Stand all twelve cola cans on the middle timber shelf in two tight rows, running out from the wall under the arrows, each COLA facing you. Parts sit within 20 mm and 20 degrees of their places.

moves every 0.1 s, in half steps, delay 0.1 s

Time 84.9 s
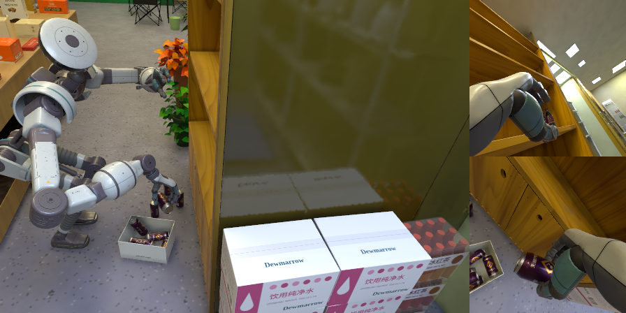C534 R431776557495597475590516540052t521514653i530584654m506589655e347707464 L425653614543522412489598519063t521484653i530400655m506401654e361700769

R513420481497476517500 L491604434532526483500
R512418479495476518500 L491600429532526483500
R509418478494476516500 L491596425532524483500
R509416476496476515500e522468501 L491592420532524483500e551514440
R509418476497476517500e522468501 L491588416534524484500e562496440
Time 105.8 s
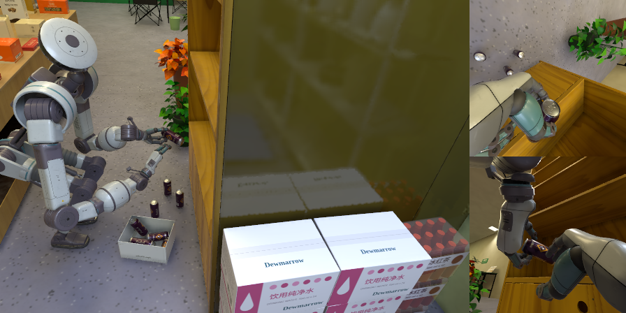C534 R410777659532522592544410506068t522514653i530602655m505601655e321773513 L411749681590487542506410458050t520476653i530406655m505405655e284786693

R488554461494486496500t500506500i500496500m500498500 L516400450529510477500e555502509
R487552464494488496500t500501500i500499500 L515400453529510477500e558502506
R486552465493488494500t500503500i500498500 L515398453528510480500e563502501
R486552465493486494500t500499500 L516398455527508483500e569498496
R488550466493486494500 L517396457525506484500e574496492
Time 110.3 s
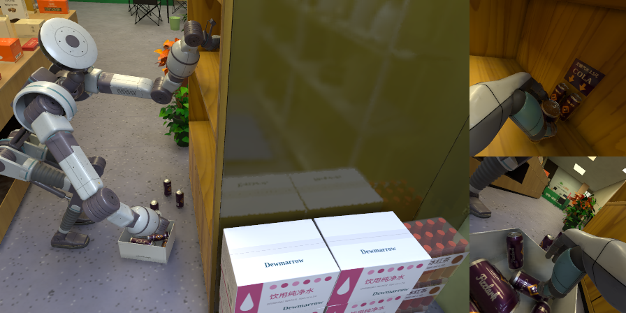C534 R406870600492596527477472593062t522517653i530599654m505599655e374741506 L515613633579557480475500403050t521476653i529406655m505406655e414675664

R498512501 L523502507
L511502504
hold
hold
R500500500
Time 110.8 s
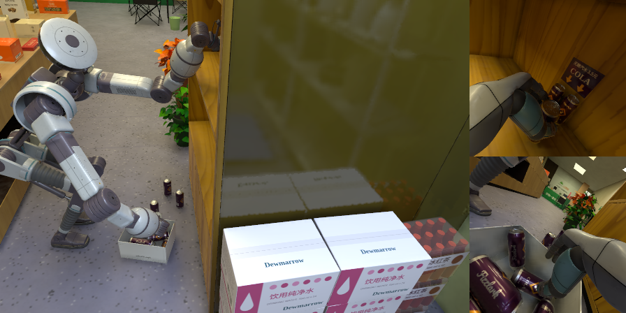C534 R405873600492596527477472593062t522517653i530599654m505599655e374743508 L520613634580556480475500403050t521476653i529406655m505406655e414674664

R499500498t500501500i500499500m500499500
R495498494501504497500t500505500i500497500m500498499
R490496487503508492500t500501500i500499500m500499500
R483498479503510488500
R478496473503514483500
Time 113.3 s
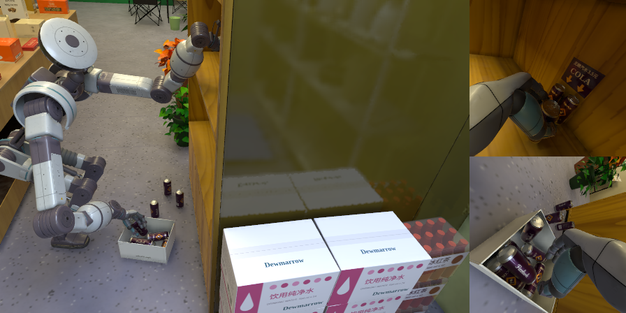C534 R385863585555581478514517597059t522518653i530598654m505598655e335744482 L521614634580556480475500403050t520476653i529406655m505406655e414674664

R498508501500500504500t500497500i500503500m500503500 L510500502499502503500
R493518503502500508500t500493500i500507500m500507500 L521504503500502504500
R489532505503500512500 L539508508500502504500
R485544505504502514500 L552510513499502503500
R488554503504502514500 L560508514501502502500
R488558503504502514500 L557508513
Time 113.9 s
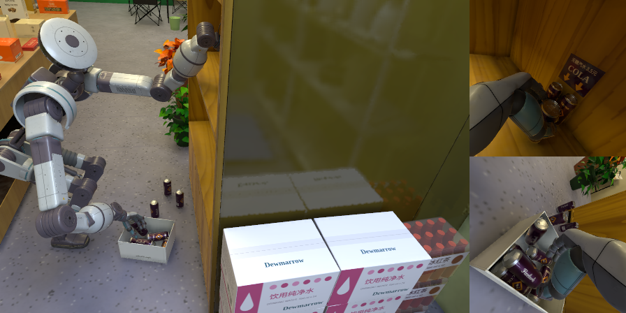C534 R383870586547585479513516598072t521512653i530605654m505604655e337747485 L530616636578559478473499404050t520476653i529406655m506406655e414669662

R496556500 L547506511
R500550496500500504500 L537506509499500498500
R505542496 L525506506
R506536495 L514506502
R506530495e502512513 L505506502
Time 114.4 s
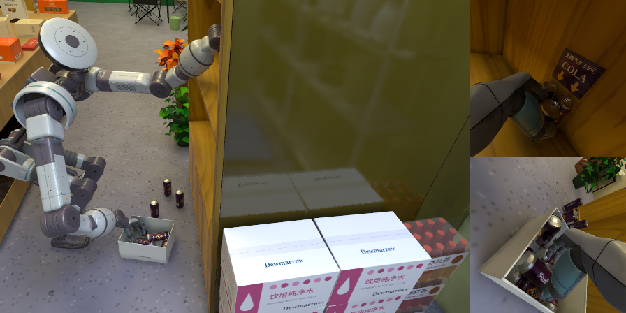C534 R382883585543588480513516598073t521512653i530605654m505604655e336752490 L540618638577559478473499404050t520476653i529406655m506406655e413665661

R506524495e502510510 L500504500
R506516495e501506506
R501512497e497504504
L501504502
hold
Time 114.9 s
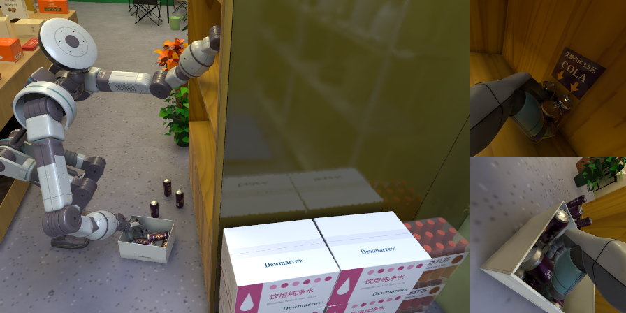C534 R384888584543588480513516598073t521512653i530605654m505604655e336755492 L540618638578559478473499404050t521476653i530407655m506406655e414666661

hold
hold
L500500500
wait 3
R500508500t500505500i500497500m500497500 Lt501482497i500512498m501507498
R499516498t500508500i500493500m500493500 Lt500497500i500502500m500501500
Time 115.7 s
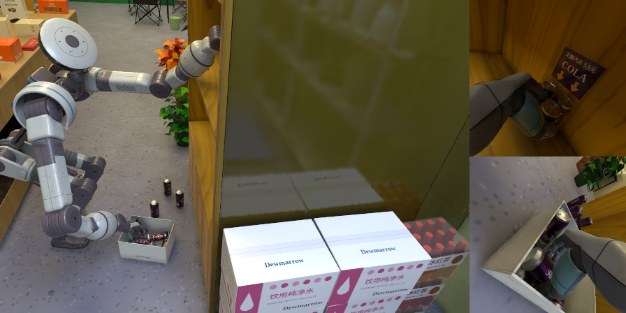C534 R384888584543588480513516598072t521512653i530605654m505604655e336755492 L540618638578559478473499404050t521477653i530406655m506406655e414665661

Rt500511500i500490500m500490500 Lt500501500i500499500m500499500
R499506498500500500500t500499500i500488500m500489500
Rt500499500i500488500m500489500 Li500499500m500499500
Ri500488500m500494500 Lt500500499i500499500m500499500
R499506494498500501500t501501500i501488500m500495500 Lt500503500i500496500m500496500
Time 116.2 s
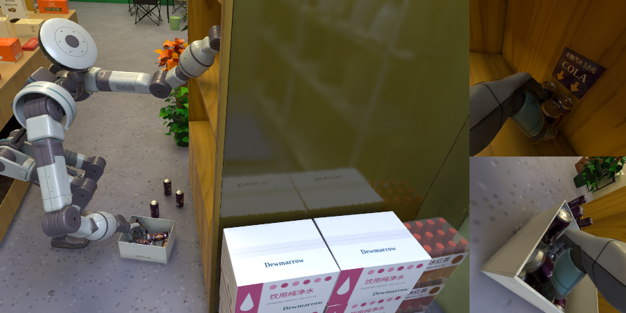C534 R384890585543588481513515598061t521512653i529598655m505588655e335756493 L540618638578559478473499404055t521479653i530404655m506404655e414665661

Ri501492500m500499500 Lt500506500i500494500m500495500
Rt501509500i501495499m500497499 Li500496500
Rt501521498i500489498m500495498 Lt500502500i500499500m500499500
Rt502531496i500482497m501491497 L502502499i500501500m500501500
Rt502532495i500479496m501491497 Lt500499500
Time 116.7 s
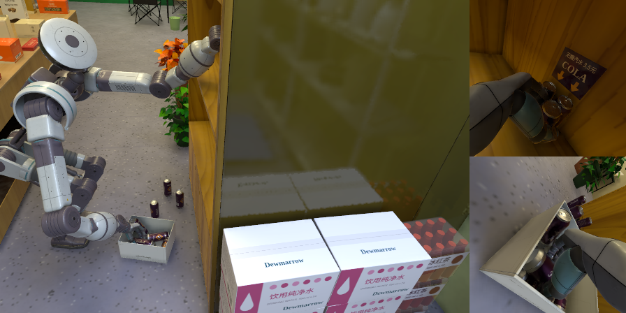C534 R383890585543589482512514598057t521515653i529598655m505587654e335756493 L540618638578559478473499404064t521485653i530400655m506400655e414666661

Rt503532494i501477495m501487496 L502502499
Ri501479496m500485496 L504502498
Ri501483496m500484495
Rt501531494i501488498
hold
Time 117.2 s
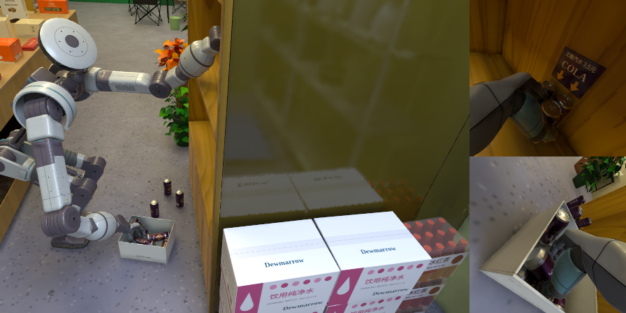C534 R384889585543589482513514598050t522518653i529589653m505588655e335755493 L540619638578559478473499404063t521484653i530400655m506401655e414665661

hold
R501496497498500501500 L493498503
R502482499500500500500 L481494507
R504464503 L465484510
R502448504 L450474510501502497500
R500430500t499530494m501483494 L431470508503504492500
R498420501 L418474503505508487500
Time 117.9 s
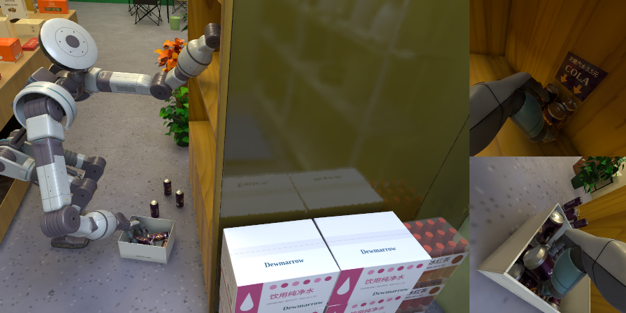C534 R384883585543589482513514598050t523518653i530589654m505588655e336752489 L534615639578558478473500404063t521484653i530400655m506401655e414669663

R502412499e525450464 L407482495506512480500e497580535
R500412500 L401488487508514474500e493590541
R501414497500498500500 L396498481511518468500e487600548
R500420496502494499500 L393504471513520463500e481604549
R499430489503490496500 L388506464514520460500e475602550
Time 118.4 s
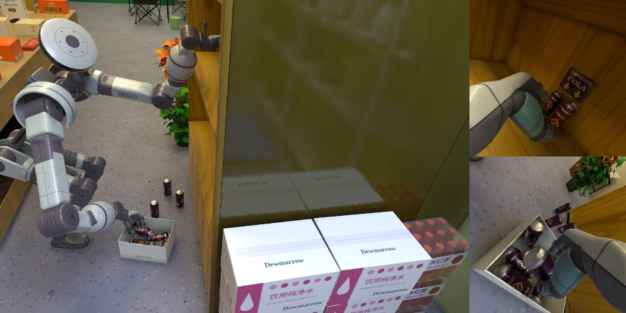C534 R384860584543589482512514598050t523518653i530589654m505588655e342737478 L508610637587541472463514408063t521484653i530400655m506401655e411695675

R497444484504484494500 L386506461516520459500e472594549
R496458478506478493500 L387508458521520459500e468586550
R495470471507472492500 L391512456523518460500e466578554
R494480468508468489500t498530494 L395522455525516459500e464574559
R495486462507466488500 L401534454526516461500e459572563
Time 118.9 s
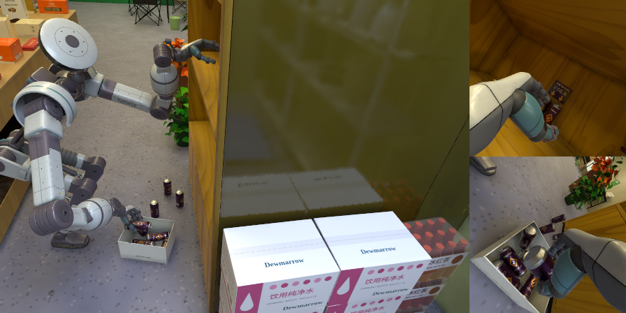C534 R383849581549587493497510599050t523518653i530589654m505588655e341727471 L482611628591517463459540418063t521484653i530400655m506401655e405712685

R495488462508466489500 L411554451529516464500
R497486461508466489500 L420568452533514467500
R496488460508464489500 L430588449534514469500
R498486459508464489500 L440600449535516470500
R499484461508464489500 L451614448536518474500
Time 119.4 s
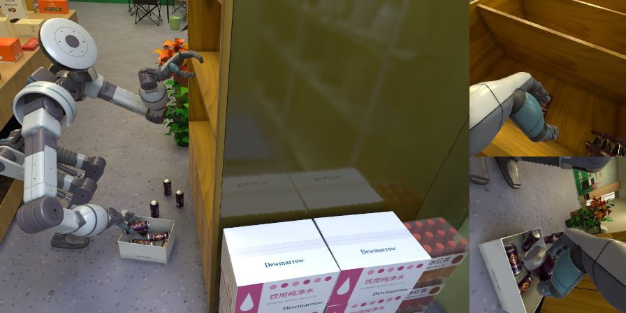C534 R382845571556581518464504593050t522518653i530589654m505588655e336716463 L458627614589499454469573439063t521484653i530400655m506401655e390733705

R501482460506464490500 L456622450536518478500
R502480462506464490500 L458626449536520483500
R505478458507464492500 L461628450535522486500
R504476461507464492500 L464628451535524490500
R509472458507464492500 L462628452532526494500
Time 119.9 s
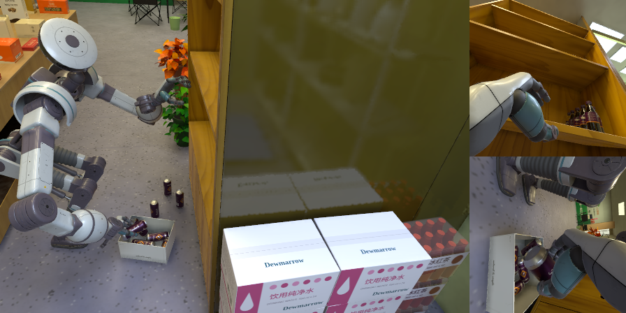C534 R382840563554575539439503579050t522518653i530589654m505588655e335710461 L448654602582500442477591466063t521484653i530400655m506401655e376743720

R507472459507464492500t497530494i500489498m501482494 L462626452531528496500
R510470460509464491500 L459628451530530497500
R510468460510464493500 L460626453529532500500
R510468460508464494500 L458626453527534501500
R511466462508466494500 L456624454528538502500
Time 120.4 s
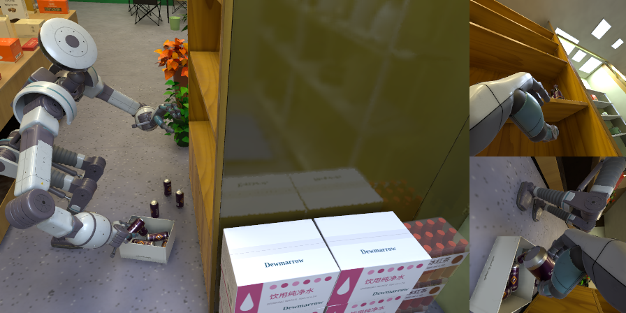C534 R383832552541567562416503553050t521518653i530588654m506588655e335703458 L436689588565515426477597500063t521484653i530400655m506401655e363747733

R510466464510464493500 L456628454526540503500
R512464464510464493500 L457624456524540504500
R511466466508464494500 L455628457523540507500
R509466467508464494500 L454624458521542508500
R510468469508464494500 L451624457519544507500e436580439
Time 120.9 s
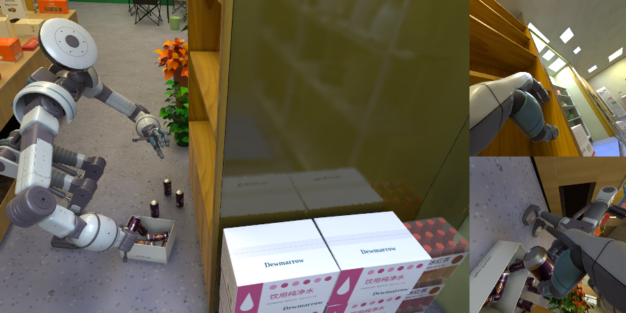C534 R384824544525561576404505528050t521518653i530588654m506588655e337701458 L425718577541532415479595525063t521484653i530400655m506401655e356752733

R508468470508464494500 L448626456517544508500
R509470472506462495500 L449622458515544508500
R505470473506462495500 L447622459515544508500e498524454
R505472473506462495500e524496509 L447620459515544508500e514512456
R503474474506462495500e523494507 L446618457513546509500e523508451
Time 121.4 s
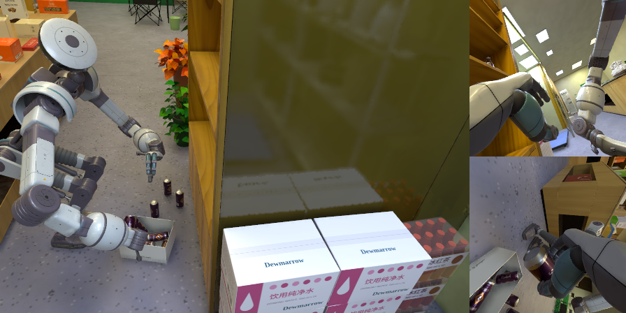C534 R384815536501555583400509495050t521518653i530588654m506588655e341701459 L410749566506546411486589545063t521484653i530400655m506401655e344768719

R504476476505462496500 L444618456513546509500e528506442
R499478478505464496500 L447614459511544510500e532504441
R501480479505466496500 L449606462511540508500e533502438
R499484483503472496500 L455592466510536506500e529500440
R501486488501476497500 L464574471507530506500e528498447
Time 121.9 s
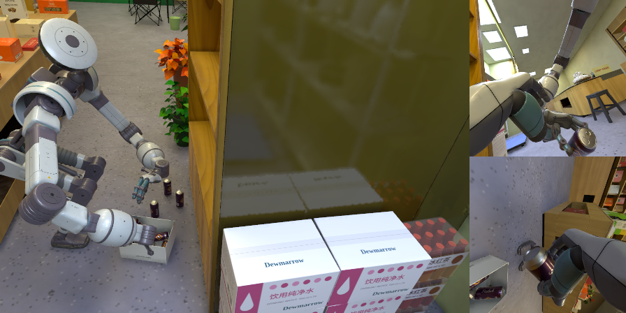C534 R383809529476552582407513465050t521518653i530588654m506588655e346700461 L395779556470553421500583555063t521484653i530400655m506401655e350770704

R500490491501482497500 L475552481507520506500e532490465
R500494496502488499500t499530494m501481493 L483536488506514504500e526490479
R499496498 L493516494e515494489
R500498500 L496504497e505498496
L500500500500500500500e503498501
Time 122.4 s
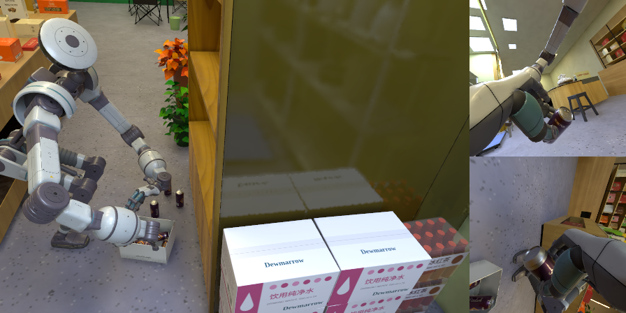C534 R383807527466552579413515452050t521518653i530588654m507589655e348700462 L388792552455555430506581558063t521484653i530400655m506401655e355769695

hold
hold
hold
hold
L498498501
hold
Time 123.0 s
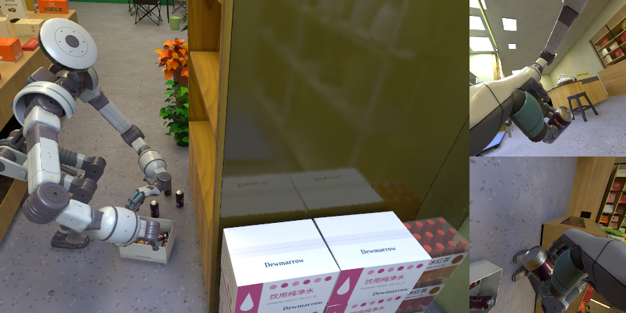C534 R383807527466552579413515453050t521518653i530588654m507589655e348700462 L388792552455554429506581558063t521484653i530400655m506401655e356769695

hold
L498500501
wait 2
L497506495500498504500t500503500i500497500m500496500
L494512487499496507500t500505500i500495500m500495500
L484522476497494512500i500496500
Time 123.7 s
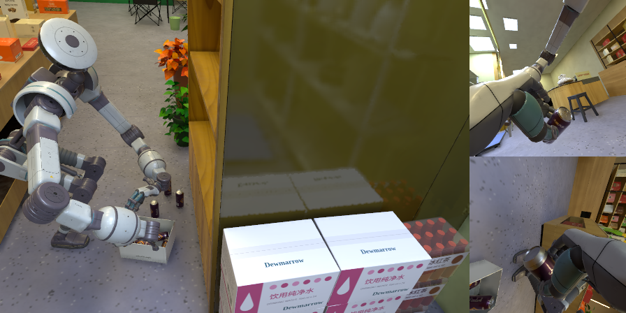C534 R383807527466552579413515453050t521518653i530588654m507589655e348700462 L387793551454553429503581558068t521486653i530398655m506398655e354770694

L479528466497494512500
L472534456496496511500
L474532455498496505500
L474528459e485512469
Rt500530494i500490498m500480492 L478520468e494506478
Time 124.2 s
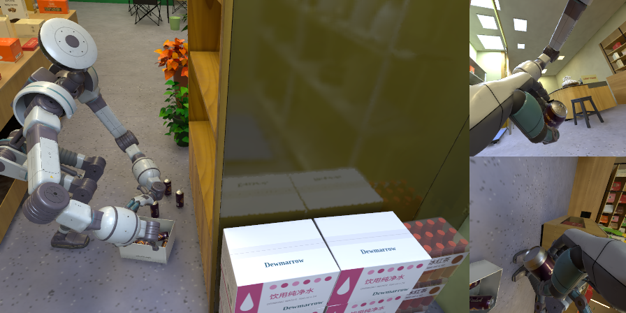C534 R383807527466552579413515453050t521518653i530588654m507589655e348700462 L381800540453548426495582556072t521488653i530396655m506396655e348775685

L485514478
L490508487500500500500
L495504494
hold
L500500500
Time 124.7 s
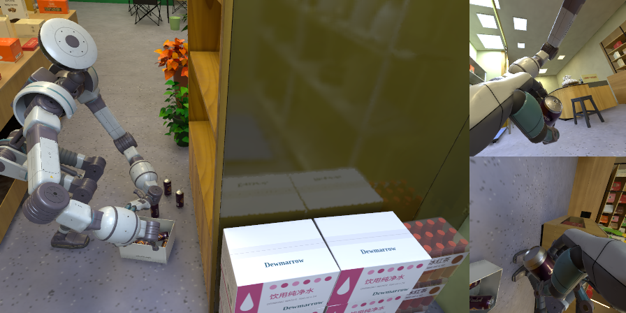C534 R383807527466552579413515453050t522518653i530588654m506588655e348700462 L379802537453548426495582556072t521488653i530396655m506396655e347776682

hold
Lt500497500i500501500m500502500
Lt500494500i500505500m500505500
Lt500490500i500508500m500509500
Lt500489500i500510500m500510500
Lt500489500i500511500m500511500
Lt500496500i500503500m500501500
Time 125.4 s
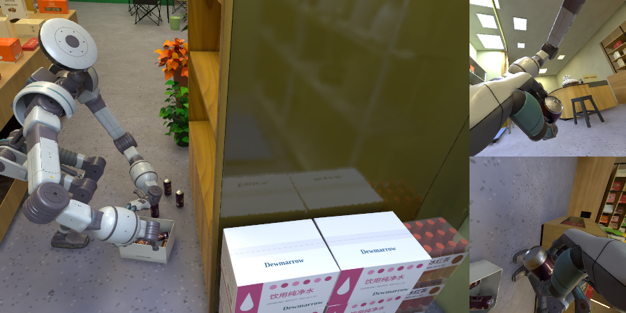C534 R383808527466552579413515453050t522518653i530589654m506588655e348700462 L379802537453548426495582556052t521478654i530406655m506406655e347776682

Lt501492499i500506499m500503499
Lt502480496i500513497m500506497
Lt502471493i499519496m500511497
hold
Lt502470493i499521496m501513497
Lm501513497
Rt497530494i500491499
Rt498523496i500493499m500485495
Rt499508499i500498499m500495498 L500498500
R500496500t500499500i500500499m501500500 L502496499
R500494500i500501500m500501500
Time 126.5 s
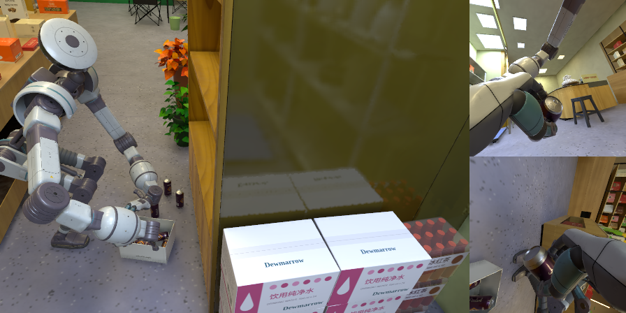C534 R383807527466552579413515453051t523517653i530589654m506589655e348700462 L379802537453548426495582556050t521477653i529407655m506406654e347776682

R500494500 L500494500
R500494500t499500500i500501500m500501500
R499496498t499498500i500502500m500503500 L500494500
R503498492t499495500i500508500m500509499
R506496484t499492500i500513500m500514499
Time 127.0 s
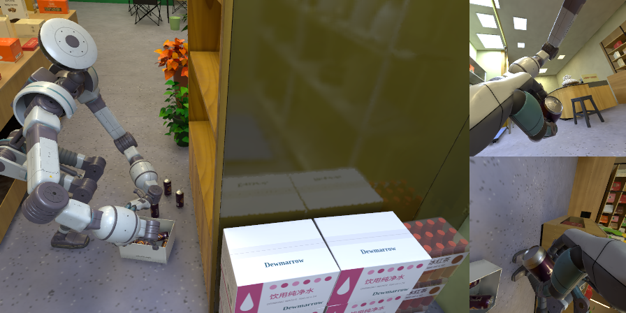C534 R383806527466552579413515453057t523515653i530592654m506592655e348699462 L379801537453548426495582557050t522477653i529407655m506407654e347776682

R511488473t499494500
R515480466t499498500 L499498503
R518480467496498497500t500502500 L495496509500502496500
R513484476495494494500t500503500 L492492515500502491500
R509492491493492490500 L486478527502504486500
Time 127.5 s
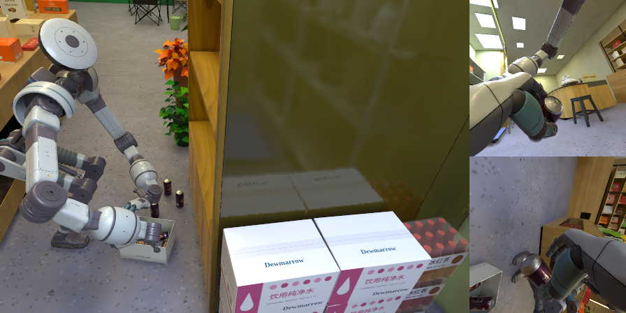C534 R386803520466553578414515452075t522510653i530604654m506605654e347697461 L378801538453549427497582557050t522477653i529407655m506407654e347776683

R504500505493492490500 L479462539502506481500e515484559
R497512521492492488500 L471444551503508474500e524474579
R491520533491490486500 L465434561505510469500
R488524536492490488500 L459426568508508465500
R491524533493492490500 L457420573509506463500
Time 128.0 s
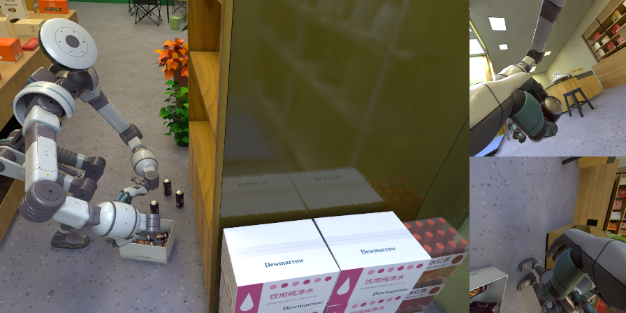C534 R386806524466562571421521443073t522511653i530604654m506605654e347697460 L371788552463563432520577561050t522477653i529407655m506407655e353769705

R492522530493494490500 L458416575509504463500e535436607
R493522528493494490500 L460412574510500464500e538426604
R494520525494492492500 L463410573511496466500e538420599
R494522525497492493500 L468406568510490469500t500469492e533416593
R496522524496494491500 L478402561510484473500
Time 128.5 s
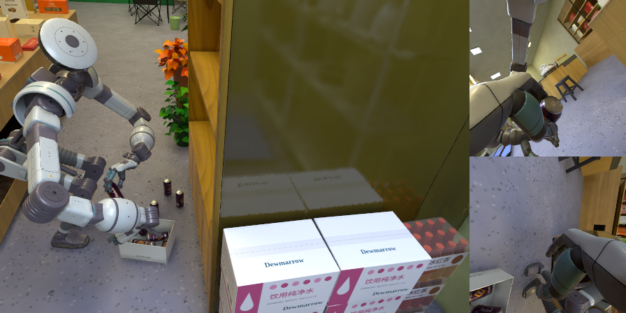C534 R385811530466567566426523437073t522511653i530604654m506605654e348699462 L363769569485577438539562568050t522477653i529407655m506407655e360754726

R496522524494494492500 L489398556510480480500
R496522524494492492500 L503398545509476487500
R496522524496492491500 L517398536509472496500
R497524521496494491500 L531402523508468503500
R497524521495492494500 L543404515507466510500
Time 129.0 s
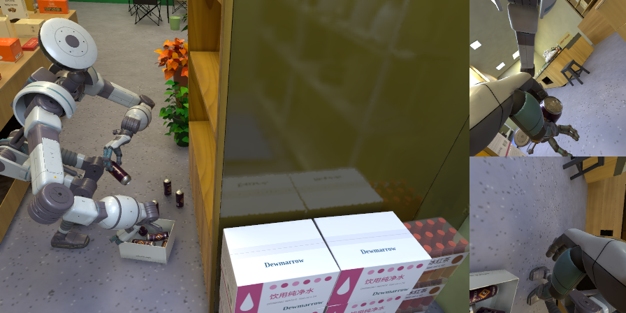C534 R384817536467572561432526432073t522511653i530604654m506605654e351702464 L364744581507583445531550581050t522477653i529407655m506407655e365738741

R499524522495492494500e519512513 L554408506506466517500
R500522520497492493500 L555416500505470520500
R502514513497496495500 L537448498503480512500
L515478499
hold
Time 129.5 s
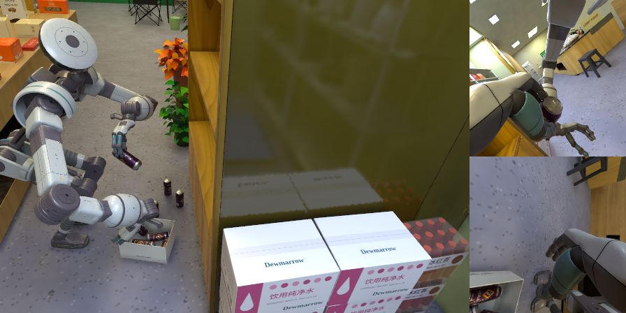C534 R384822540468576557437527427073t522511653i530604654m506605654e354705467 L375726583509587452504548588050t521477653i529407655m506407655e371735737

hold
hold
L500500500
L500500500
L500502500
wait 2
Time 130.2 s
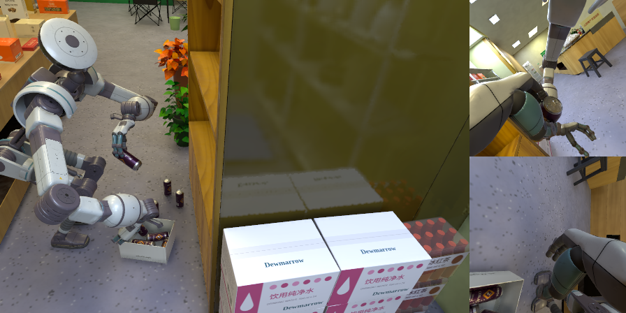C534 R384822540468576556437527428073t522511653i530604654m506605654e354705467 L375726583510587452505548587050t521477653i529407655m506407655e371735737

hold
R499510507498496496500 L526466499501488511500
R501520515497492493500 L554434497503476521500
R499524522497490493500 L571414495506472526500
R501524522497492493500 L569416496506472526500
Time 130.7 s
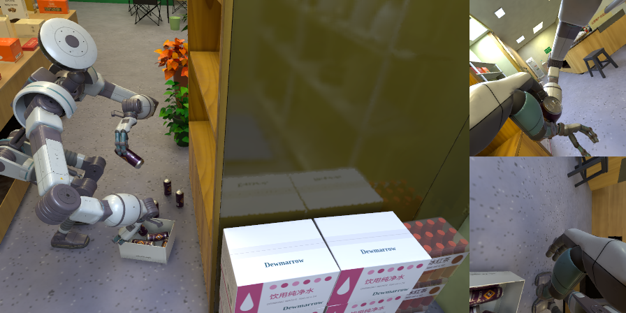C534 R383824542468577555439528426073t522511653i530604654m506605654e355706467 L380720582507588453494547588050t521477653i529407655m506407655e375734735

R503522521497492493500 L569414501504470527500
R503522521497492493500 L568412503504470527500
R503520521497492493500 L570410507504470527500
R503522521497490493500 L569408510505470524500
R504522518497490493500 L567406515504470522500
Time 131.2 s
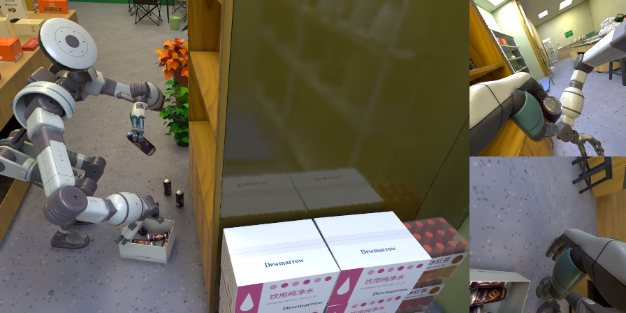C534 R384830547469581550447529421073t522511653i530604654m506605654e359711471 L397699583495590457461538584050t521477653i529407655m506407655e388721726

R503520521497492493500 L564402518504470522500
R503520521496492491500 L562402524504470522500
R503520521496490491500 L558400525503470521500e533414495
R504520522497490493500 L557400531502470519500
R504518522497492493500 L554400534503468516500
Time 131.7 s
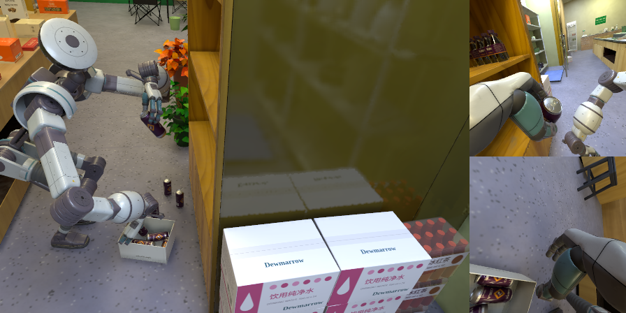C534 R385836552470584545456530415073t522511653i530604654m506605654e362715475 L413674588487590458434524571050t521477653i529407655m506407655e399702723

R504518522497492493500 L551398538502468514500
R502516523497492493500e518512520 L546398540502468514500
R502516523497492493500 L544398546502468513500
R505516524496492491500 L541400549501468511500
R503518525496492491500 L540400552500468509500
